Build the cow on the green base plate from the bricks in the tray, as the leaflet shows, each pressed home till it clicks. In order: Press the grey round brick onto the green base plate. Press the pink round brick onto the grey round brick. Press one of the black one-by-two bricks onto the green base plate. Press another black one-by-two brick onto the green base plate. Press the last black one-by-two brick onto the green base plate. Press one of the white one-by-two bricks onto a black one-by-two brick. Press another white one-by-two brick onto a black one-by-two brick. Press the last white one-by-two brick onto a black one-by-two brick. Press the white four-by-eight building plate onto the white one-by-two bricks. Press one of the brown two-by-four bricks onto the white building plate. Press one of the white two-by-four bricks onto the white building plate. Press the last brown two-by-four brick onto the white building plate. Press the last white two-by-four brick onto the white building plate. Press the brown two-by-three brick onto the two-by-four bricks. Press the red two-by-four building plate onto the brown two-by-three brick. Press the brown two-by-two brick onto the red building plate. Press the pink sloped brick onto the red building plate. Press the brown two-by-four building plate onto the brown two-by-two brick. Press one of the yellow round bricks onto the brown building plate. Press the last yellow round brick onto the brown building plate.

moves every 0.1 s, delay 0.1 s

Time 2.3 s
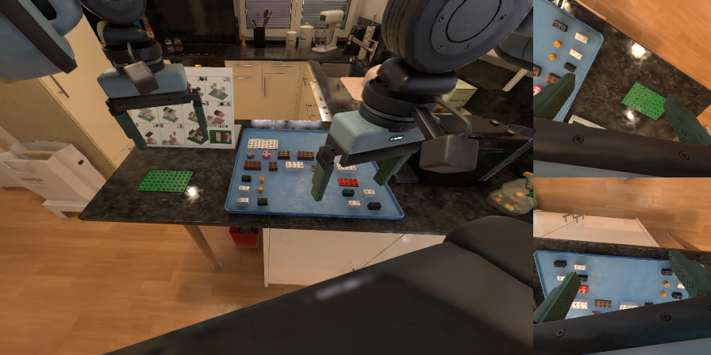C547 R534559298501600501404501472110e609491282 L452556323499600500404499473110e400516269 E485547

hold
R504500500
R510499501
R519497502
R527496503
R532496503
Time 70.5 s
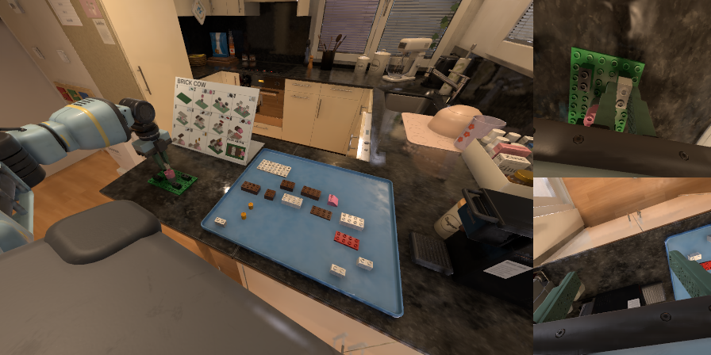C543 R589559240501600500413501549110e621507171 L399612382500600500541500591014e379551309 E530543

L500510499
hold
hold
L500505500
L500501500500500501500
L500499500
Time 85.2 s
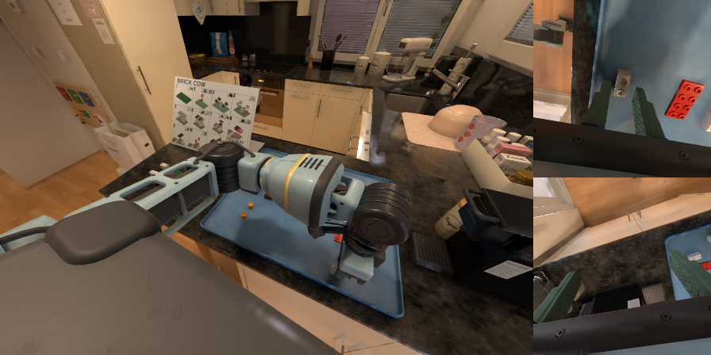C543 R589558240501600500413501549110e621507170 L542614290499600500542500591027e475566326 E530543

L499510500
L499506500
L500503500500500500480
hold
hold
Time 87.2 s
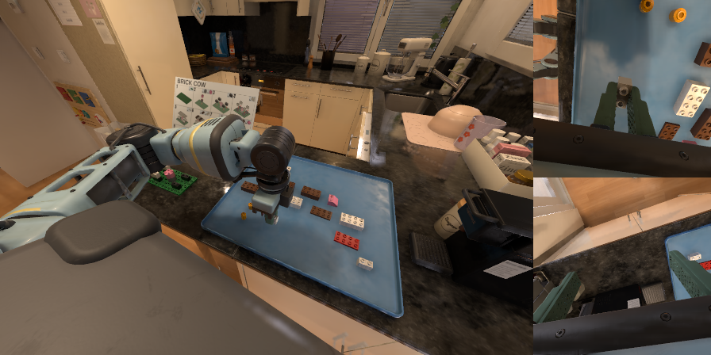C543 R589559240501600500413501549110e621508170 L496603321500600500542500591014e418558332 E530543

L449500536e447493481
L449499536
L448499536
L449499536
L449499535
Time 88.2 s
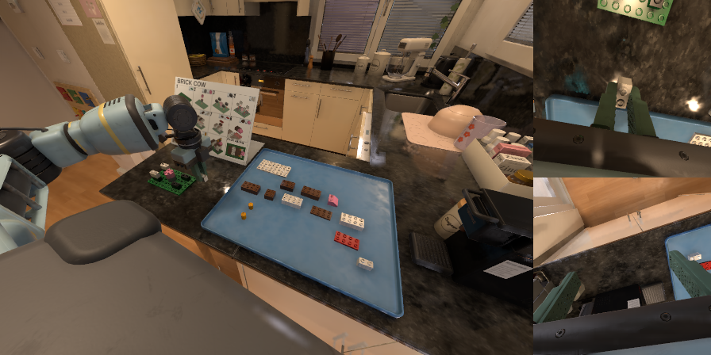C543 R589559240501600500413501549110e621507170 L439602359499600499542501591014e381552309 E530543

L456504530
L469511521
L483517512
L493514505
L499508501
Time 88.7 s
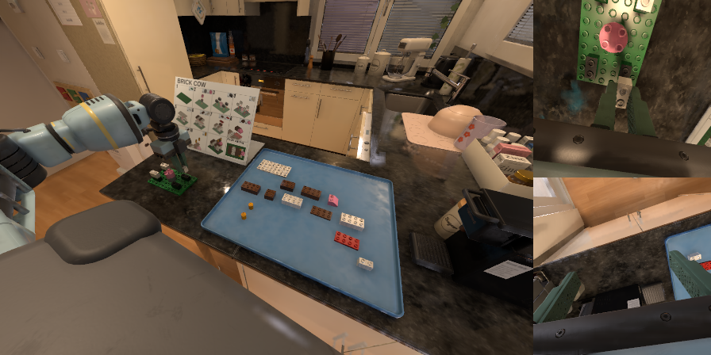C543 R589559240501600500413501549110e621507170 L422608371499600499542501591014e379552308 E530543

L501503500
L501502499
hold
hold
hold
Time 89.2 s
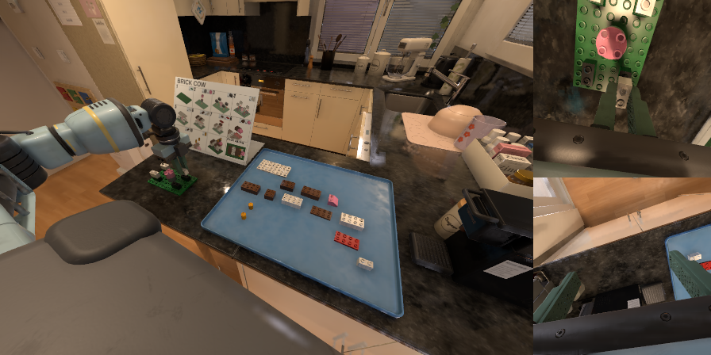C543 R589559240501600500413501549110e621507170 L422609371499600500542501591014e379552308 E530543

L499502501
L499505502
L500506501
L500506500
L500506500
L500506500
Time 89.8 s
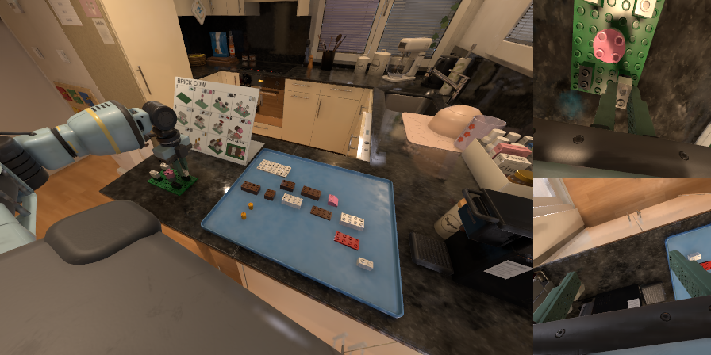C543 R589559240501600500413501549110e621507170 L421612371499600500542501591014e379553308 E530543

L500507500
L500509500499500501500
hold
hold
hold
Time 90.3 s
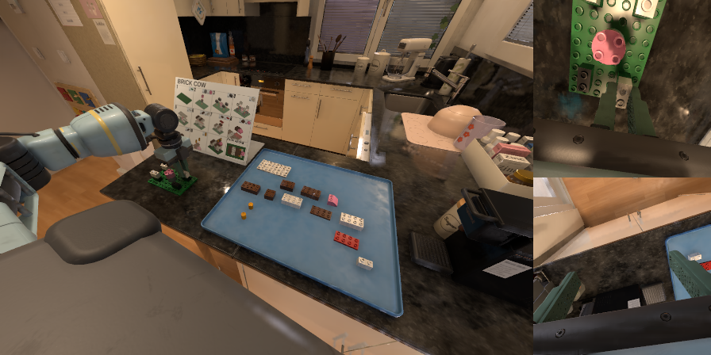C543 R589559240501600500413501549110e621507171 L421613372499600500542501591014e380553309 E530543

L500504500
L500502500500500500500
L500501500
L500500500500500500510
L500500500500500500508
hold
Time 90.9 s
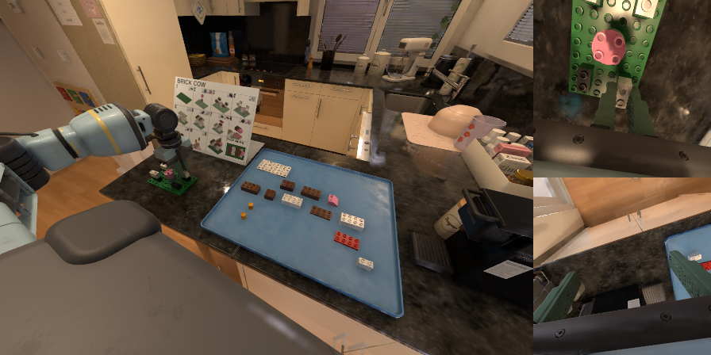C543 R589559240501600500413501549110e621507170 L421612371499600500542501591022e380553308 E530543

hold
L500498500
L500491500
L503482499
L516477491e501493502
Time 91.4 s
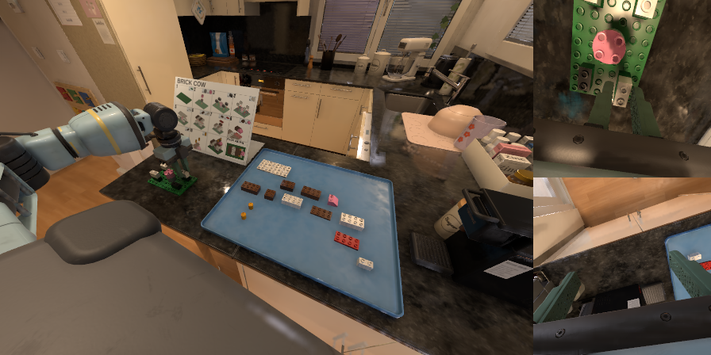C543 R589558240501600500413501549110e621507170 L421610371498600500542501591022e379552308 E530543

L531477482500500499505
L544485476
L551494471
L554500469499499500500
L555501469
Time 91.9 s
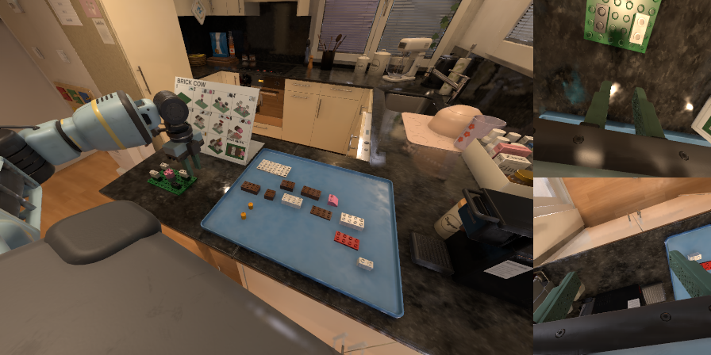C543 R589558240501600500413501549110e621507170 L442602359499600500542500591027e384552313 E530543

L554501470
L554500469e530504522
L554501469e535503523
L554500469
L554501469499499500500
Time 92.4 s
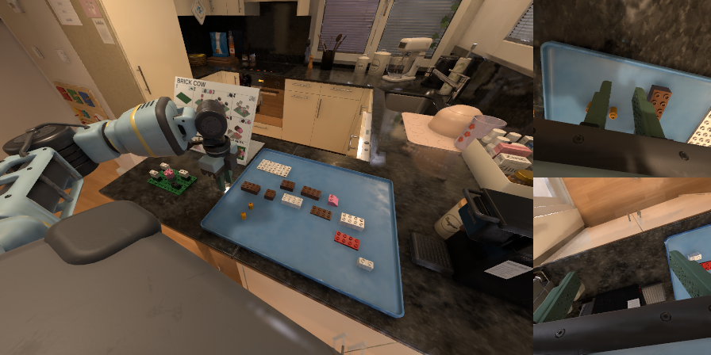C543 R589558240501600500413501549110e621507170 L472602343499600500541500591027e401555325 E530543

L554500469
L554501469
L554501469e554503514
L554501469
L554500470500499499500
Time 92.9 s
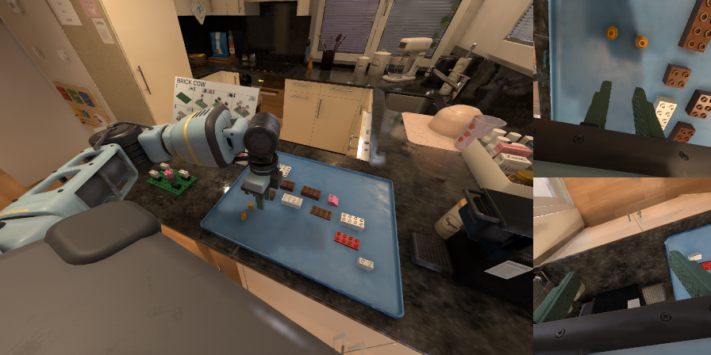C543 R589558240501600500413501549110e621507170 L502602327499600500540501592027e430558334 E530543

L554500469
L554500469
L554501469
L553501469e558497488
L553501469
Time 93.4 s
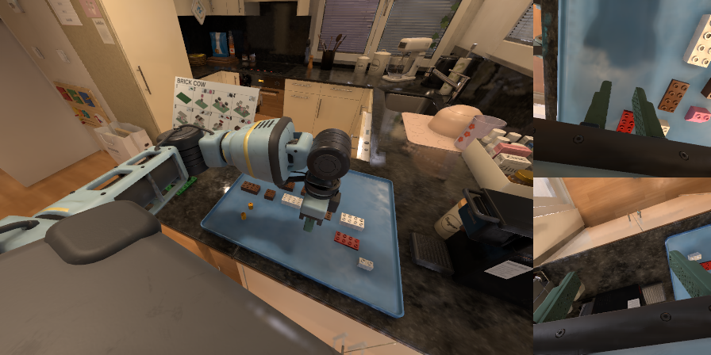C543 R589558240501600500413501549110e621507170 L532603310499600500539501592027e463559331 E530543

L553501470501499500500
L549505472
L542509475
L528513484
L514514493500500499500
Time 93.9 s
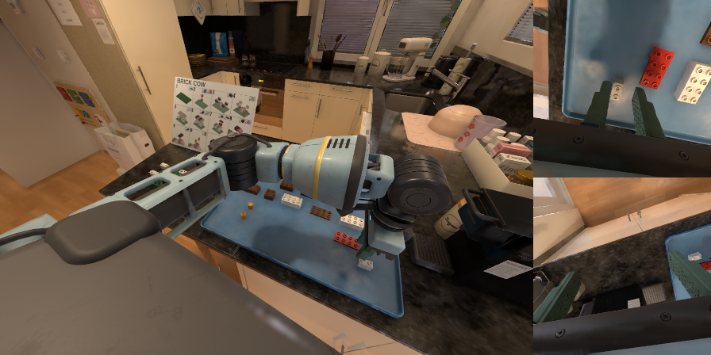C543 R589558240501600500413501549110e621507170 L558606296499600500538500592027e488560320 E530543

L504510499
L501505500
hold
hold
hold
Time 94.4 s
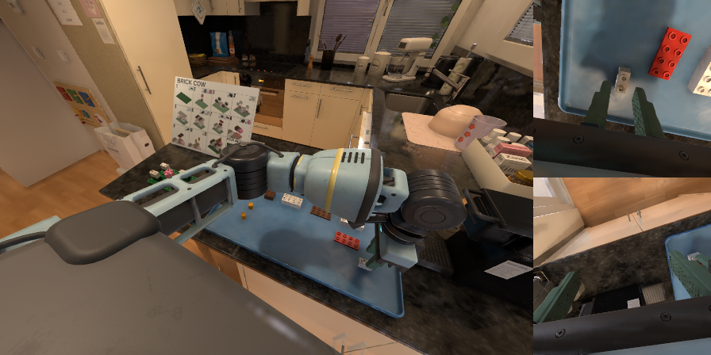C543 R589558240501600500413501549110e621507170 L560609295500600500538500592027e489561319 E530543

hold
L499504501
L499510501500501500500
L500514500
L500516500
L500514500
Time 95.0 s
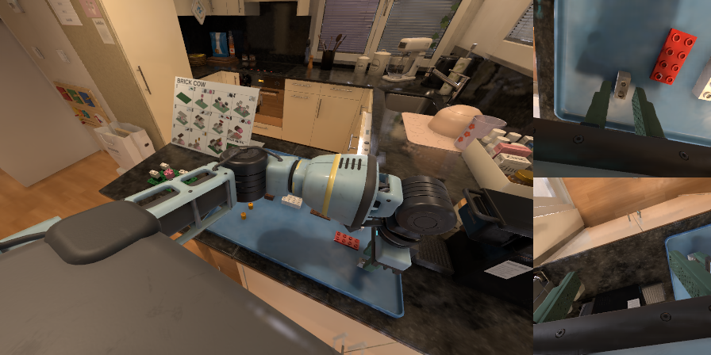C543 R589558240501600500413501549110e621507170 L560615295500600500539500592027e488564319 E530543

L500510500
L500505501
L500503500500500500480
hold
hold
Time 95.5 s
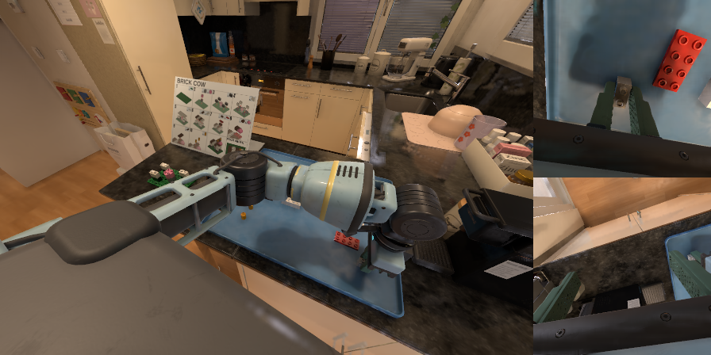C543 R589558240501600500413501549110e621507170 L560618295500600500539500592014e488566319 E530543

hold
L500499500
L500491500e501491501
L498481501
L489471505
L477469511
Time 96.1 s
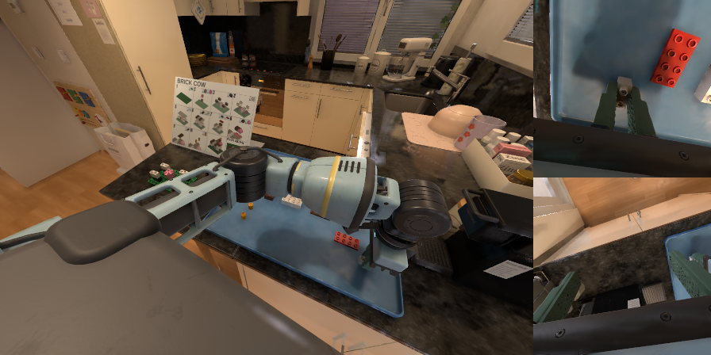C543 R589559240501600500413501549110e621507171 L559612295500600500539500592014e486562321 E530543

L462476519
L449489524
L444497526
L443499527499501501500e443499519
L444500527
